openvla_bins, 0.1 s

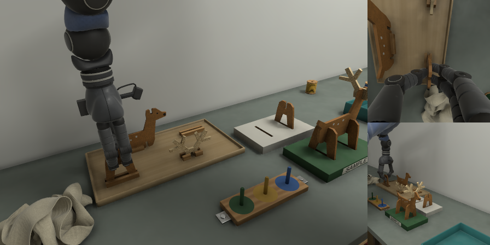R -153 82 559, 9 90 43, 44 35 -83, 0, tips 0 -12 176, 15 11 178, -15 10 178. Base. Camera 392, -7 -89 -46

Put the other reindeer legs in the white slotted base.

128 124 126 128 128 128 1 128 128 128 128 128 128 128 128 128 128 128 128
